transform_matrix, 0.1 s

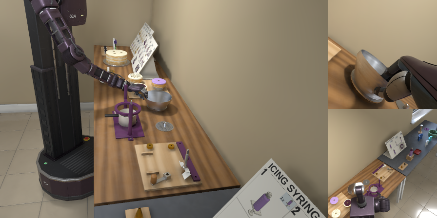R 493 141 63, 49 30 -82, 71 42 57, 0, tips 13 32 104, 18 44 106, 3 45 106, -11 48 102, -23 62 92. Base. Camera 1212 -935 707, -42 77 -48, 85 52 10
matrix: -0.510 0.706 0.492 0.493 0.860 0.415 0.297 0.141 0.005 0.574 -0.819 0.063; gripper: 0.000; thumb: 0.013 0.032 0.104; index: 0.018 0.044 0.106; middle: 0.003 0.045 0.106; ring: -0.011 0.048 0.102; little: -0.023 0.062 0.092
base: 0.000 0.000 0.000

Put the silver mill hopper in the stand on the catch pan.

matrix: -0.510 0.705 0.492 0.493 0.860 0.414 0.297 0.141 0.006 0.575 -0.818 0.064; thumb: 0.015 0.057 0.092; index: 0.017 0.032 0.099; middle: 0.004 0.038 0.102; ring: -0.010 0.044 0.101; little: -0.023 0.061 0.092
